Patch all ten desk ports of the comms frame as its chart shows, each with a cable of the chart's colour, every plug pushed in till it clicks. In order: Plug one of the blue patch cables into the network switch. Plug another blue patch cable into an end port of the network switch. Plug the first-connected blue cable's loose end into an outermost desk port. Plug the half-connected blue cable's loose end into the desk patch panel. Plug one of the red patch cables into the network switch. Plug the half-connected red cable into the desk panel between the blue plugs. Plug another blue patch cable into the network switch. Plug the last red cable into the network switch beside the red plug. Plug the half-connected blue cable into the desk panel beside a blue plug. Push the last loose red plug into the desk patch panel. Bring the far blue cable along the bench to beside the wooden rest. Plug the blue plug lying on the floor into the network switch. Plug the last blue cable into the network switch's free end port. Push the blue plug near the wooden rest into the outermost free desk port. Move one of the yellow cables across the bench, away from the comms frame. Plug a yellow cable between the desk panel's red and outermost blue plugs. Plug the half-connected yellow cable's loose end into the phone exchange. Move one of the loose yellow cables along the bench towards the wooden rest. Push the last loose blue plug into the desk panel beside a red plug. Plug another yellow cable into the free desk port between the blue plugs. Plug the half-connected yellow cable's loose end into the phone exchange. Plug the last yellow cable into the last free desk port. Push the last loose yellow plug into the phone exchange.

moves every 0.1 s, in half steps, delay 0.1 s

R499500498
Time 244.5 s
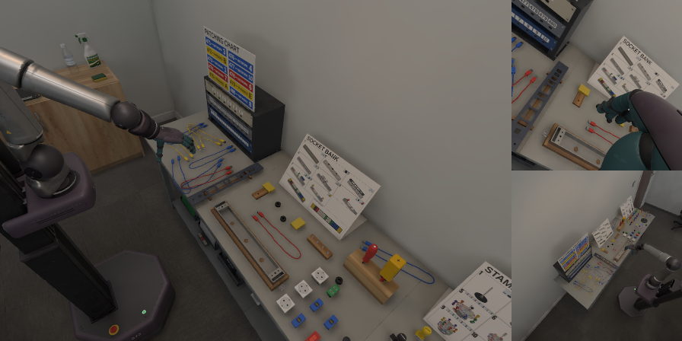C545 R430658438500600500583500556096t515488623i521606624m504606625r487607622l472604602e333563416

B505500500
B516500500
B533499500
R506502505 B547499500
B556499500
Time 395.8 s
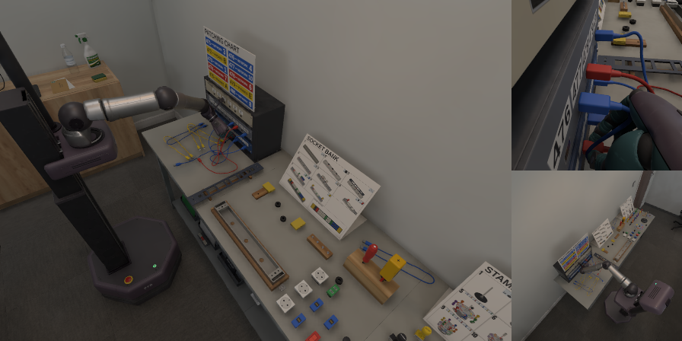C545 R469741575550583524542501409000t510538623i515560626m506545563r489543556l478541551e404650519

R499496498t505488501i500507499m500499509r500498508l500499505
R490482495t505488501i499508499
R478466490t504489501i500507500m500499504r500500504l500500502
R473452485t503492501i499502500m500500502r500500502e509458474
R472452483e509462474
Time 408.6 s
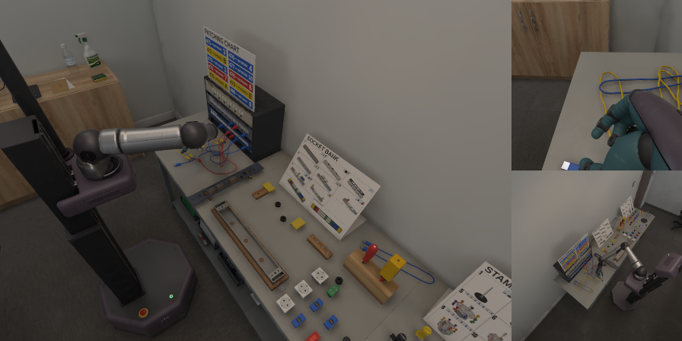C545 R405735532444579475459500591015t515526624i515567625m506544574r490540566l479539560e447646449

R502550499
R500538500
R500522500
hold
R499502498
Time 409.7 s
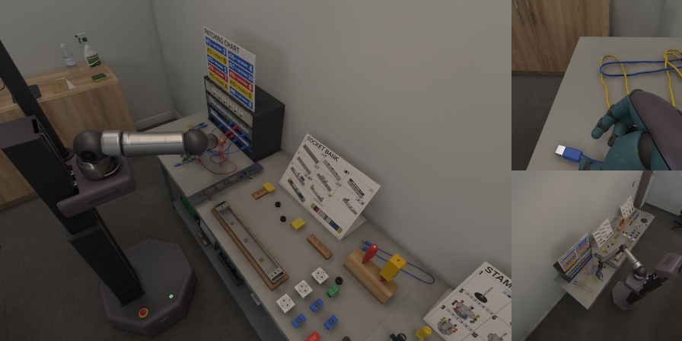C545 R404749532444579475459500591015t515526624i515567625m506544574r490540566l479539560e446655451

R472534483
R478530488
R483522490
R488516493
hold
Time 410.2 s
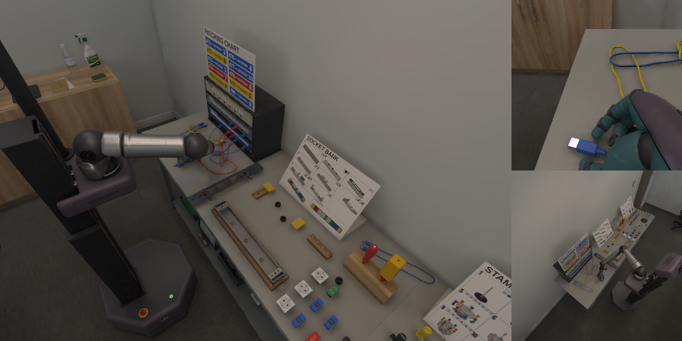C545 R399755529444579475459500591015t515526624i515567625m506544574r490540566l479539560e446659450

hold
hold
Rt499504500i500495500
hold
Ri500494500
Rt499503501i500494500
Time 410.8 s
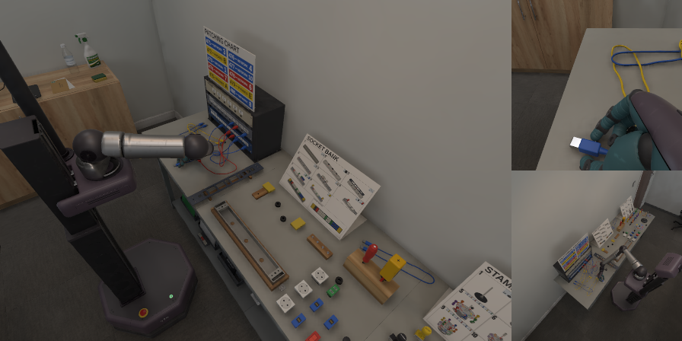C545 R399756529444579475459500591010t516529624i515563626m506544574r490540566l479539560e446660450

Rt499503500i500494500
R499502498t500504500i501494500
Rt499506500i501494500
Rt499503499i500496499
Rt499508497i501492496m500500498r500500498l500500499
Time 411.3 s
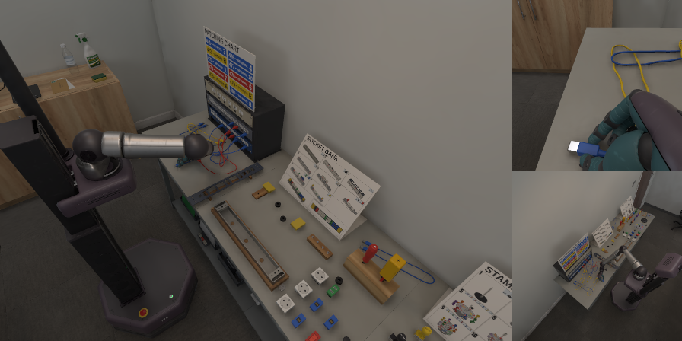C545 R399756529444579475459500591004t516531625i516557627m506544574r490540566l479539560e446660450

Rt500514495i503486494m500500497r500500497l501500497
Rt500516495i503486494m500500497
Rm500500497r500500497l501501497
Rm500500497r500500497
Rm500500497r500500497l500500498
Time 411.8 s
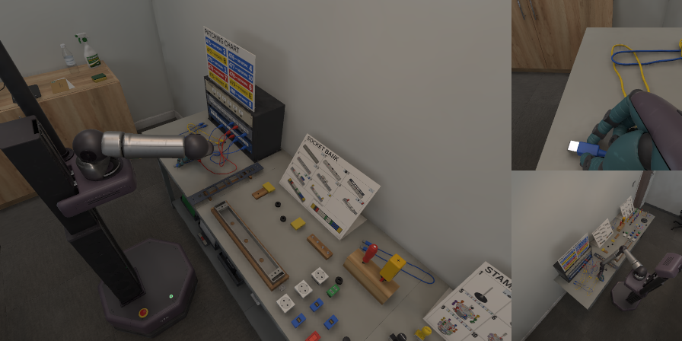C545 R399756528444579475459500591003t517532624i517555625m506544570r490540562l479540556e446660450

Rm500500497r500500497l500500498
hold
R495490497m500500497r500501497l500501498
R492472494500504500500
R489450491500512500500t501513496i501489496m500500497l500501498e507468469
R488436489500526500500t502508498i500493498r499501499e510452447
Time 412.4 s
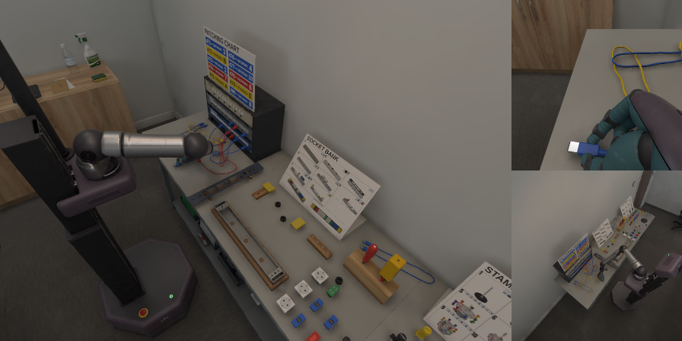C545 R398753528444579476461500592003t515532624i517556625m506544565r490541557l479541552e447657448

R488436487500536500500t501507498i499495498m500501499l500501499
R488442489500542500500i500494498
R493452492500544500500m500500501
R501460498500546500500r500501501l501500501
R509466504502546499500
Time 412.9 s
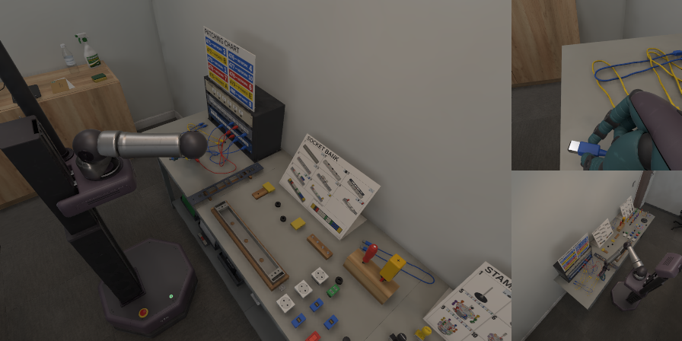C545 R396742527440580492486500599004t516532624i516557626m506545564r490542557l478542551e448648438

R515470508502546499500
R518474513502546499500
R522476517500546500500
R524480518500546500500
R526480519500546500500
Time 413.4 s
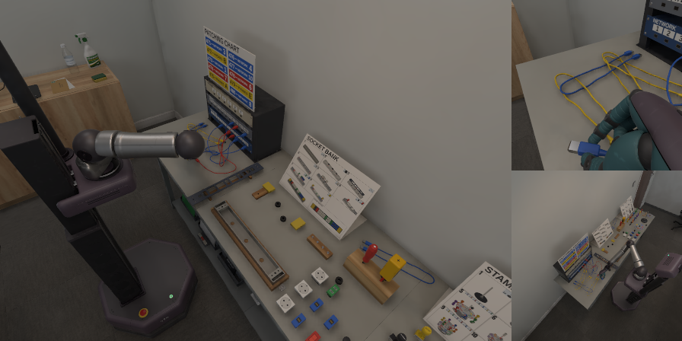C545 R400736530441580513521500598004t516532624i516557626m506544565r490543558l479542552e447642431

R529482521500546500500
R529482521500546500500
R527482521500544500500t502506499i501493498
R527482521500544500500
R528482523500546500500
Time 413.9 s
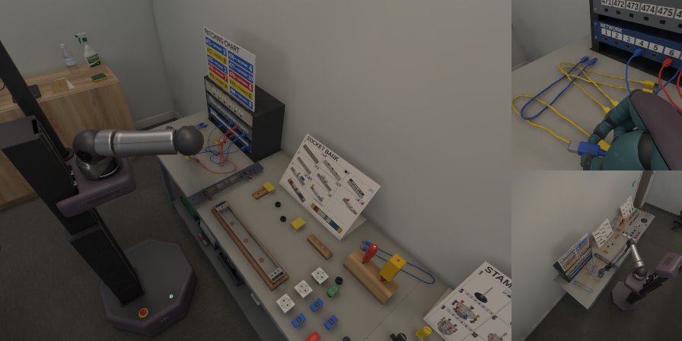C545 R407732536448580532553500585004t516532624i516557626m506544565r490543558l479542552e447637431

R525482522499546498500
R525482522499546498500
R525480522499546498500
R528480523500546500500t500506498e498502536
R526480524500546500500
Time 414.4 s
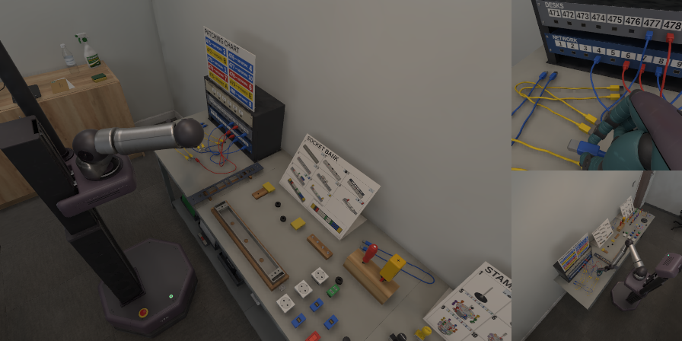C545 R413728542462580547578500562004t517532624i516557626m506544565r490543558l479542552e446634437

R526482524500546500500
R524482524499546498500
R526482524499546498500
R526482524499546498500t499507498i501492497
R526482526500546500500t500509498i502491497m500500499r500500499l500500499e493516554
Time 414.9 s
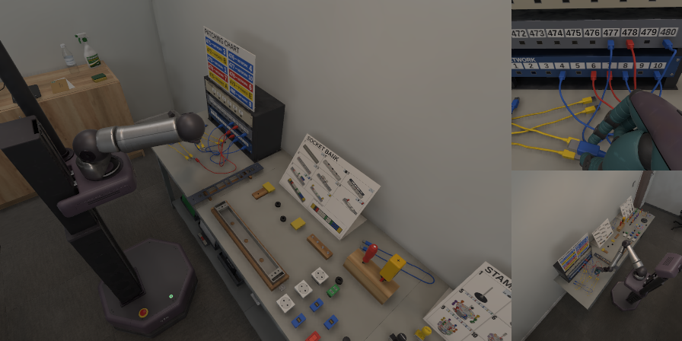C545 R421724548483580557596500529004t517532624i516556626m506544565r490543558l479542552e446635449

R524482526500546500500t500507498i501493497
R524482526500546500500i501493498
R524480526499546498500i501494498
R524482526499546498500m500500501l500500501
R524480526499546498500t500506499i501493498r500500501
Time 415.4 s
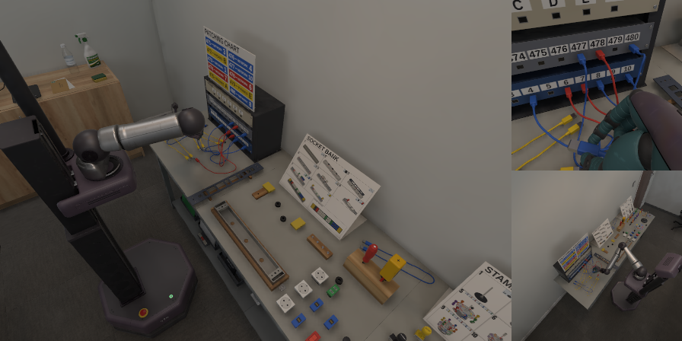C545 R427721553501580560600500498004t517532624i516557626m506545564r490542557l478542552e444637458

R526482526500546500500e483520557
R527480528500546500500
R527482528500546500500
R527482528500546500500
R527484529500546500500
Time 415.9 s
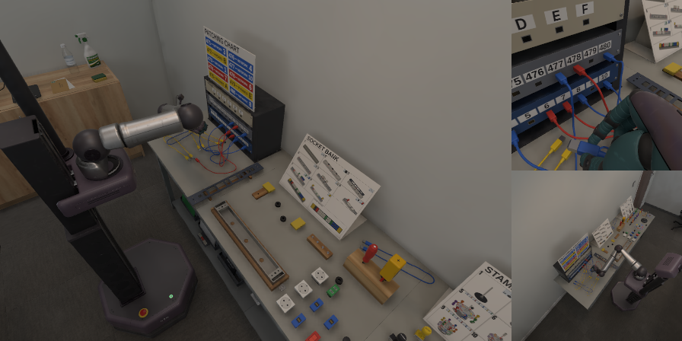C545 R433717560521580556594500465004t516532624i516556626m506545565r490542558l478542552e440641471

R530486531500546500500
R532488532500546500500
R535492534500546500500
R537496535499544498500e462534561
R540500538499542498500
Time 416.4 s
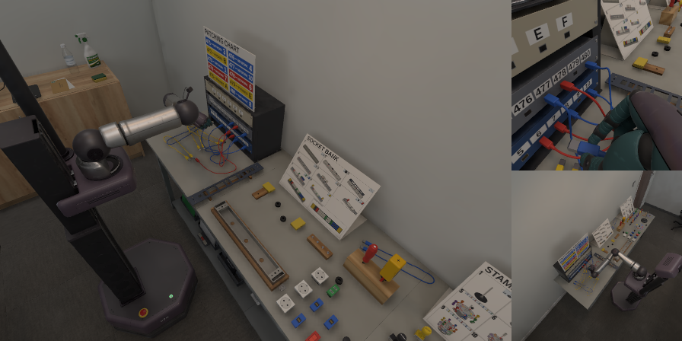C545 R441715567538580545576500435004t516532624i516556626m506545565r490542558l478542552e434644483

R542506538500540500500
R542510538500536500500
R541512534500530500500
R541514532500524500500t500508497i501492497r500500499
R538510529502518499500t500510497i501490496m500500499l501500499
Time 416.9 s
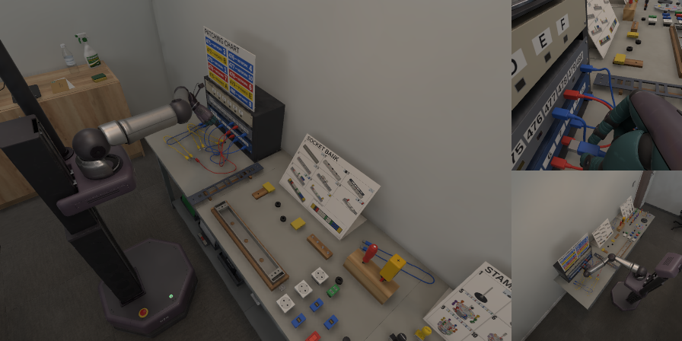C545 R450717575549581532555500417004t516532624i516556626m506545565r490542558l478542552e424651496

R531510522t500508498i501492497
R523506514t500510498i501491497r500501499l500500499
Rt500507498i501494498
hold
Rr500500501l501500501
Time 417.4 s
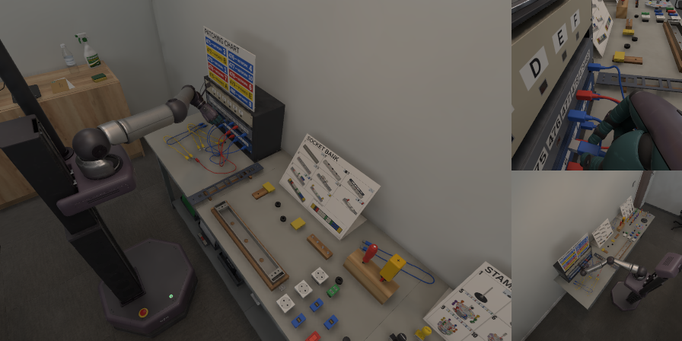C545 R456719579551581530550500413004t516532624i516557625m506545564r490543557l478542551e418655502

Rm500500501
hold
hold
R506498500497500503500
R516498506494502508500
R519498509494502508500
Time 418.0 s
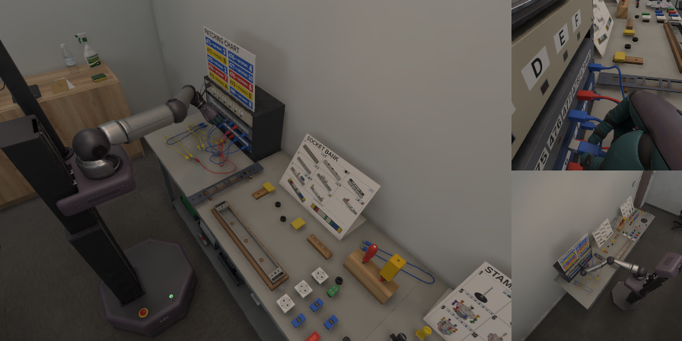C545 R457719579551581529550500414004t516532624i516557625m506545565r490543558l479542552e417655502

R517498508
R512498505
R511498503
hold
hold
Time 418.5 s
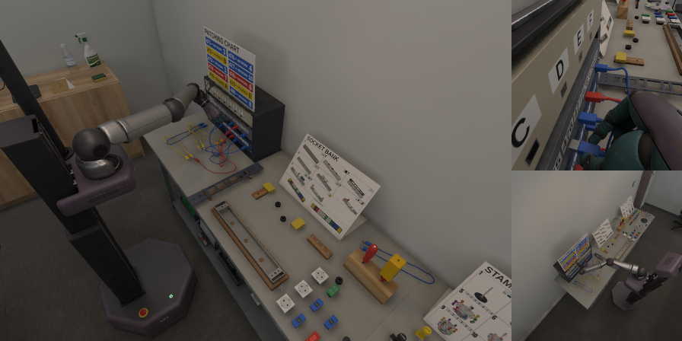C545 R460719581548583527549499413004t516532624i516557625m506545565r490543558l479542552e414656505

R499496498
hold
hold
hold
Rt500508498i502491497r500499500
Rt500512496i502486495
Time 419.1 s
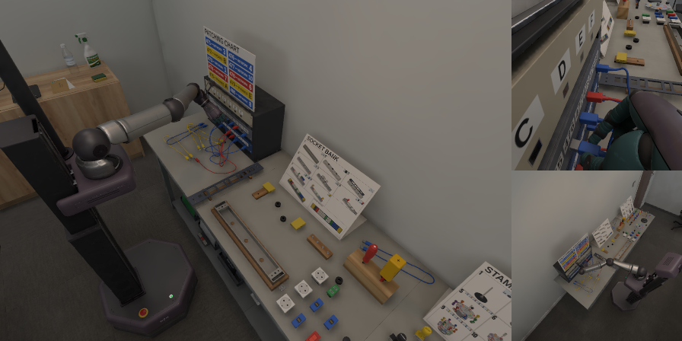C545 R460719581548583527549499413004t516532624i516557626m506545565r490543558l479542552e413656505

Rt500514496i502485494m500500499r500500499l500500499
R501498498
R502498501t501514496m500500498r499501498
R506498505
R508498506t501515495i503484494
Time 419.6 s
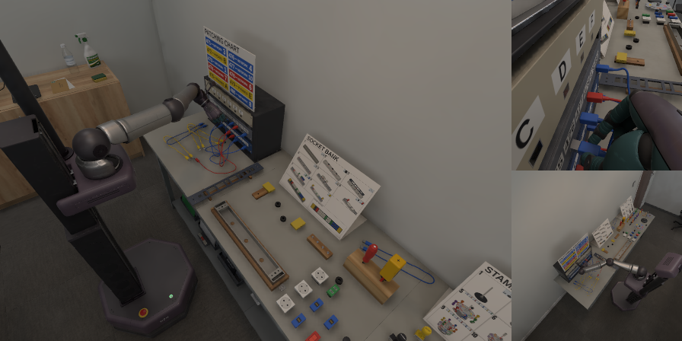C545 R460719581548583527549499413003t516533624i516556625m506545564r490543557l478542551e413656505

R510498507t502518494i504481492
R512498507t502521492i504477490
R511498509t502523491i501473487
R512498513t504525489i499470484
R512500513t507527488i504467482
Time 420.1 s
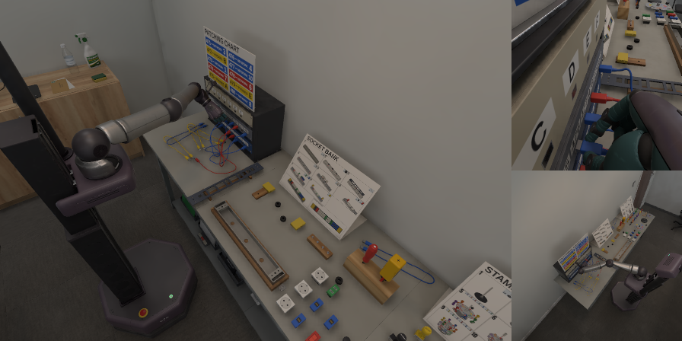C545 R462719583548583526549499413001t513535623i519557626m506545563r489543556l478542551e410657507

R512502513t509527488i506468483
R512502511
R512504511t507527488i507467483
hold
hold
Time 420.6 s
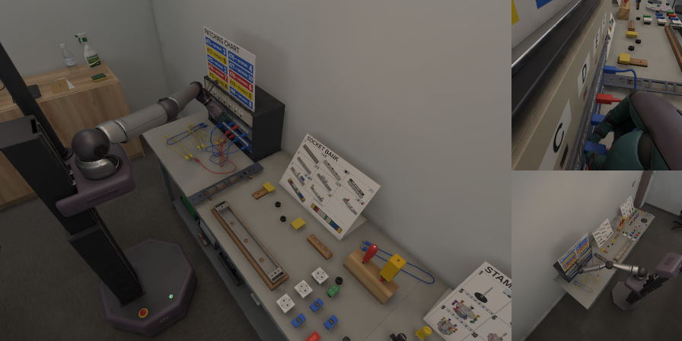C545 R463718584549583526549499413000t511537622i516558626m506545563r489543556l478542551e406658510

hold
R501500502t506520492i505474488
R499498498500500500500t502507498i501491497
Rt500499500i500501500
R497496497t501497500i500502500
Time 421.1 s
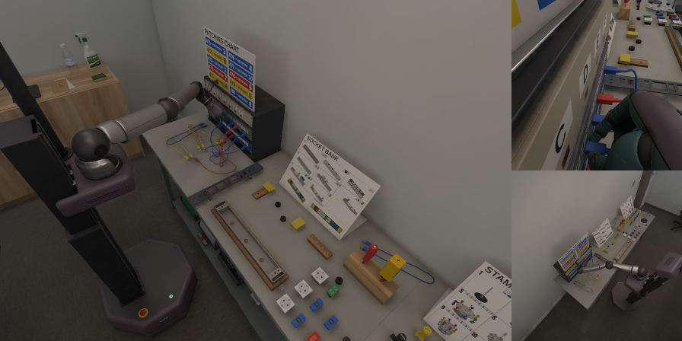C545 R464718584549583526549499413000t509537622i515560626m506545563r489543556l478542551e406658510

R486478489t501495500i500503499
R475458480502496499500t503489502i500507499m500499505r500498503l500499502
R468444468502486499500t503493502i499507499m500499504r501497504l501498505
R467448458502474499500t503496501i499504499m500499508r500500505l500499504
R474464453500464500500t503499501i500499500r500500503
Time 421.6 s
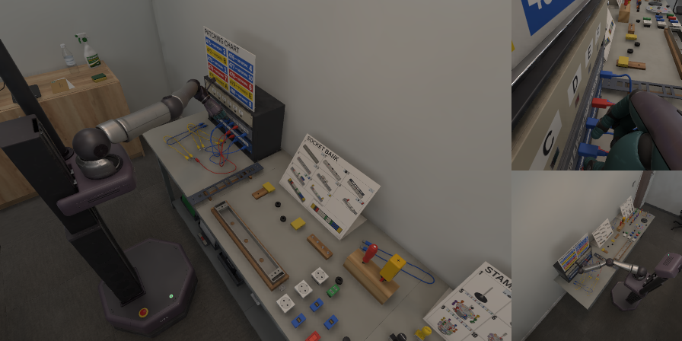C545 R460713583548583528551499414013t512528624i515568626m506544566r490541559l478540554e414653505

R482482453500458500500m500501504r500500502l500500502
R489494455500456500500m500500502r500500502e570476417
R490498457502456499500m500500502r500500502
R490498459502456499500m500500502r500500502l500500502
R493496460502456499500r500500502
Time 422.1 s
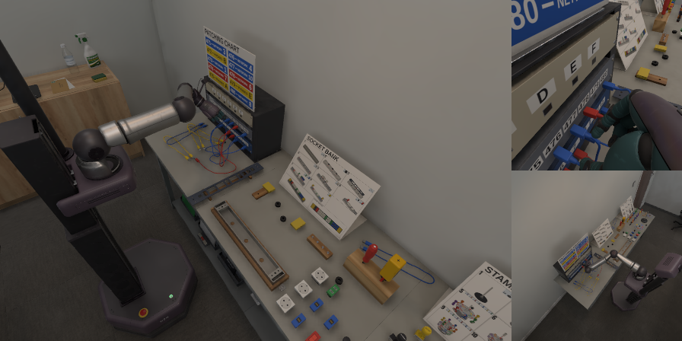C545 R456709574539583541574499433014t515527625i515568626m506543572r490541563l478540557e431644487

R493498460502456499500r500500502
R492498459502456499500l501500501
R492498459502456499500r500499501
R493498460502456499500l501499501
R493498460502456501500
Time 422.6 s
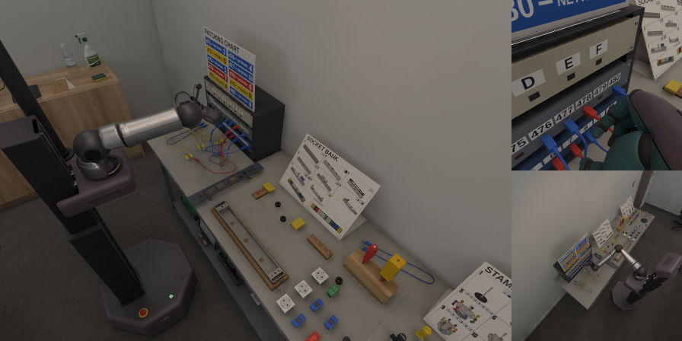C545 R454709566524582552592499460014t515527625i515568626m507543574r490541566l479540559e440638470

R493498460502456501500e523486414
R493496460502456499500e519488415
R493496462502456499500e516488412
R493498462502456499500e511486416
R493500462502456501500e507486417
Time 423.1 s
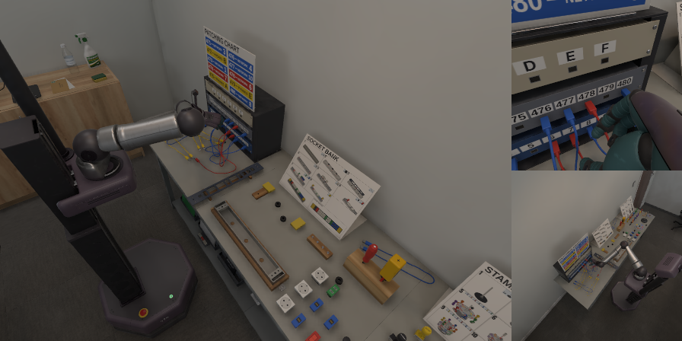C545 R452708559506581558600499492014t515527625i515568626m507543574r490540566l479539560e445634451

R493498462502456501500e503486418
R494496464502456501500e499484425
R492496465502456501500e496480428
R492498465502456501500e492474438
R492498465502458501500e489472449
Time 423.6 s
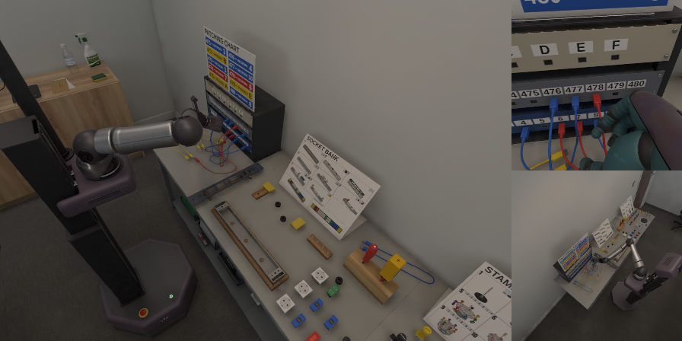C545 R449708552486580558597500525014t515527625i515568626m507543574r490540566l479539560e446631434

R493498469500460500500e488466460
R493498471500462500500e486462475
R495498474501466502500
R496498478502472501500
R494498481502476501500
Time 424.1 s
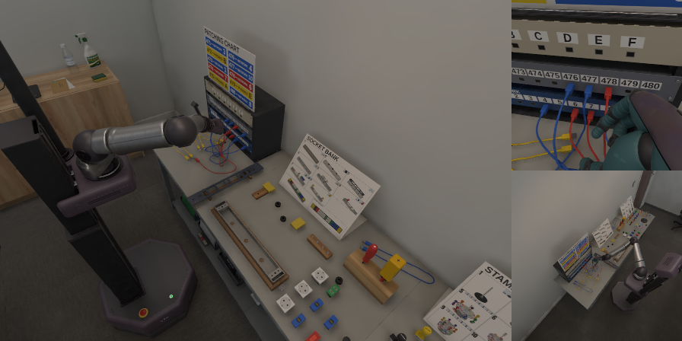C545 R447708545469580551585500552014t515527625i515568626m507543574r490540566l479539560e443623426

R496498485500480500500
R497498488500484500500
hold
hold
R499498496
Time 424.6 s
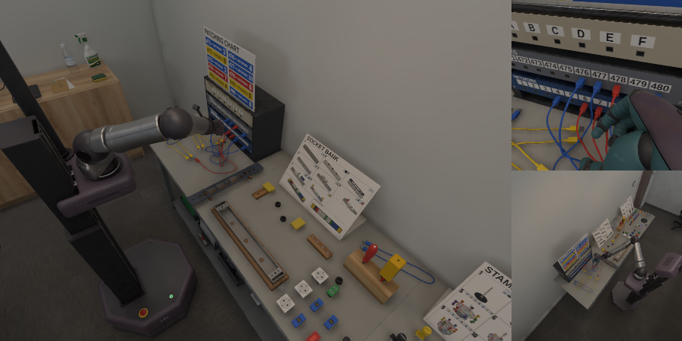C545 R447708542461579547577500564014t515527625i515568626m507543574r490540566l479539560e441617427

hold
hold
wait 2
R496500501
hold
hold
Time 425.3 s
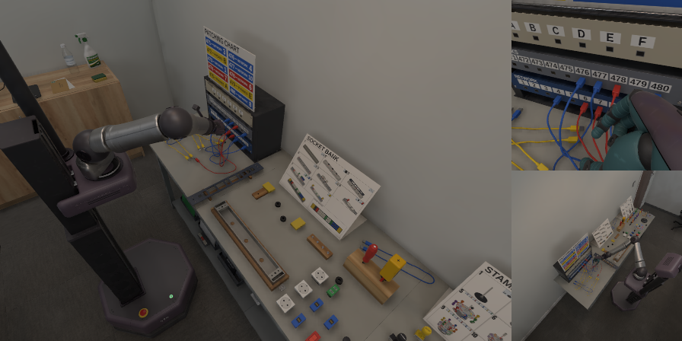C545 R447708542461579547577500564014t515527625i515568626m507543574r490540566l479539560e441617427

hold
hold
B500505500
B499517500
B498533500
B497546500
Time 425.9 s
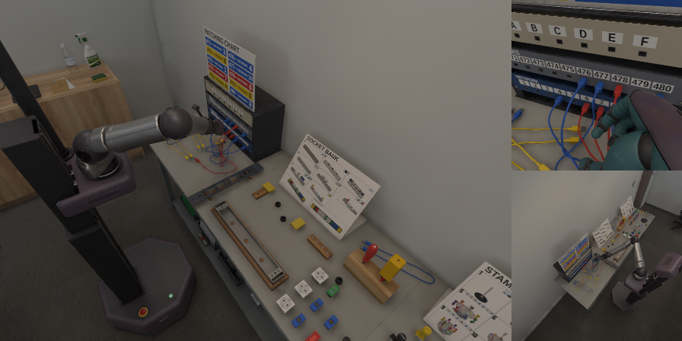C545 R445708544461579547577500564014t515527625i515568626m507543574r490540566l479539560e437617432

B497551500
B497546500
B498533500
B499515500
hold
